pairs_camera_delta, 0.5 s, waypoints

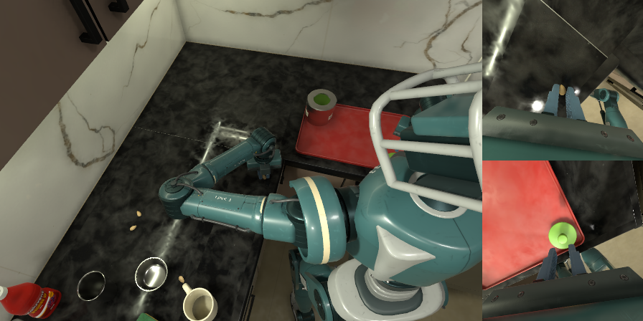R 535 -35 973, 7 53 84, 84 43 -34, 24. L 81 51 1047, 8 54 84, 99 -12 -2, 15. Base. Camera 927, -7 -54 -84

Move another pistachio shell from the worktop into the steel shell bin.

R: position x=+0 y=+0 z=+0 | L: position x=+15 y=+1 z=-1 rotation rx=+1.6 ry=+11.1 rz=+16.8
